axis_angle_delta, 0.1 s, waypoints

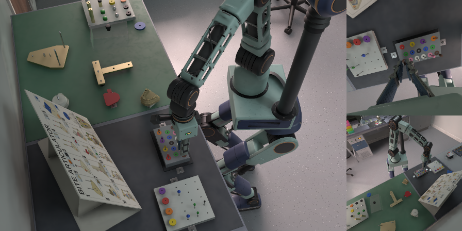R 299 322 76, 0 0 -100, 30 -95 0, 12. Base. Camera 325 976 1138, 0 -60 -80, -100 1 -1

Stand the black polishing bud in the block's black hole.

position: 0.0 0.0 1.4; rotation: 0.15 -0.93 -0.33 0.2
base: 0.0 0.0 0.0
